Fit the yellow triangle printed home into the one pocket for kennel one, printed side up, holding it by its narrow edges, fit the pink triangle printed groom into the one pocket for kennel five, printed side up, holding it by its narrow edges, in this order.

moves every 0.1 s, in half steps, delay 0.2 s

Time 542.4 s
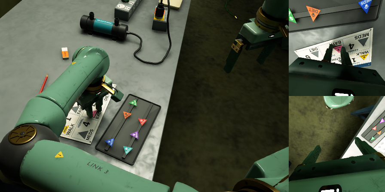C549 R580604375500600501409500459110e651557386 L475662365500600500432500427026e464592295

L500502500
hold
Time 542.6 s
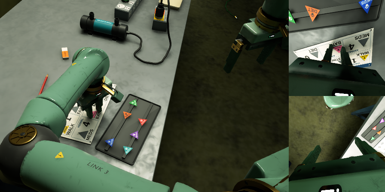C549 R580604375500600501409500459110e651557386 L475662364500600500432500427026e464592295

hold
L500500500
L500500500500500500505
hold
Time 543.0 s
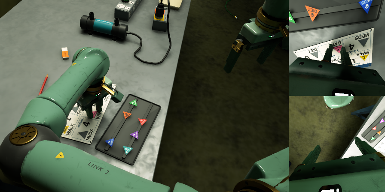C549 R580604375500600501409500459110e651557386 L475662364500600500432500427026e464592295

hold
L504498502
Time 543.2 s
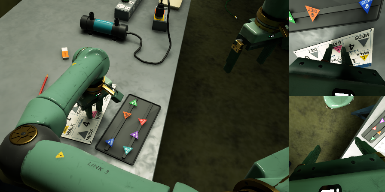C549 R580604375500600501409500459110e651557386 L475662365500600500431500427031e464592295

L505498504
L505498504
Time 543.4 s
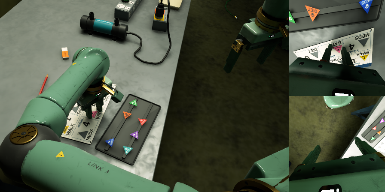C549 R580604375500600501409500459110e651557386 L475662365500600500432500427031e464592295

hold
L503496499
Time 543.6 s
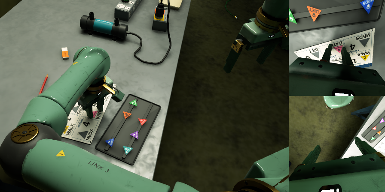C549 R580604375500600501409500459110e651557386 L476662365500600500432500427031e464592296

L501494498
hold
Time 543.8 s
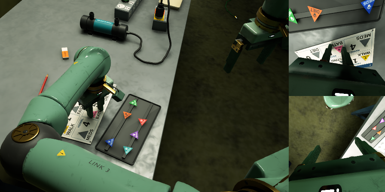C549 R580604375500600501409500459110e651557386 L476662365500600500432500427031e464592296

L500496500
L500498500
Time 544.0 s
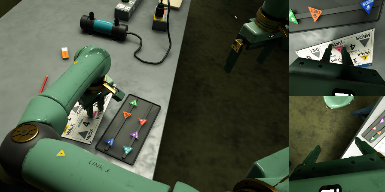C549 R580604375500600501409500459110e651557386 L476661365500600500432500427031e464592296

hold
L501498498
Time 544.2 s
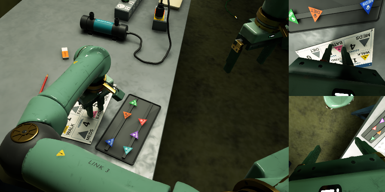C549 R580604375500600501409500459110e651557386 L476661365500600500432500427031e464592296

L501486498
L502470496500500500539
L504444486
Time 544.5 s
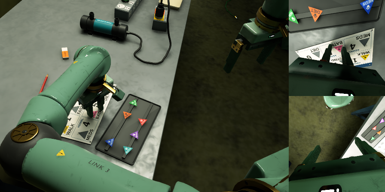C549 R580604375500600501409500459110e651557386 L476661365500600500431500427031e464591296

L509426476
L514418465
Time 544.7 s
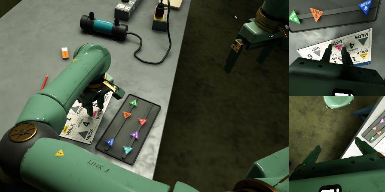C549 R580604375500600501409500459110e651557386 L476657365500600500432500427049e463588294

L517424459
L515440463
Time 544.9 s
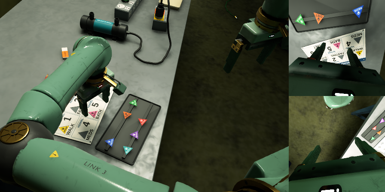C549 R580604375500600501409500459110e651557386 L477648362500600500432500427070e461584291

L514460471
L509480482
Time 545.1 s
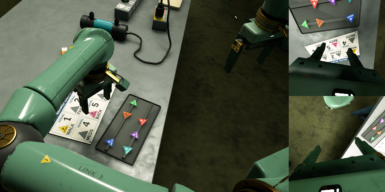C549 R580604375500600501409500459110e651557386 L479640358500600501432501427070e460580288

hold
hold
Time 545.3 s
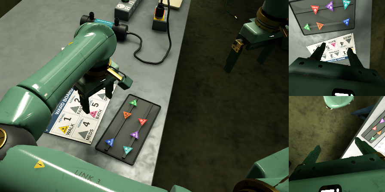C549 R580604375500600501409500459110e651557386 L480636355500600501432500427070e459579286

hold
hold
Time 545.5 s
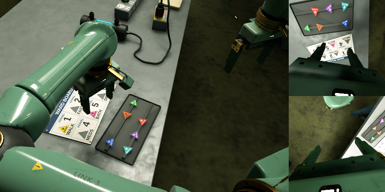C549 R580604375500600501409500459110e651557386 L480636355500600500432500427070e459579286

hold
L500498500
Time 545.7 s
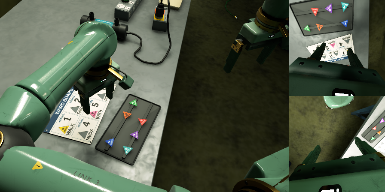C549 R580604375500600501409500459110e651557386 L480636355500600500432500427070e459579286

hold
hold
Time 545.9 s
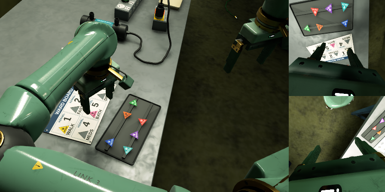C549 R580604375500600501409500459110e651557386 L480636355500600500432500427070e459579286

hold
hold
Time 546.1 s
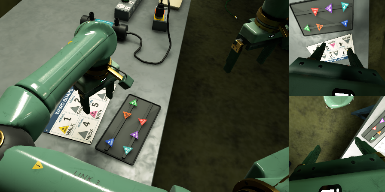C549 R580604375500600501409500459110e651557386 L480636355500600500432500427070e459579286

done
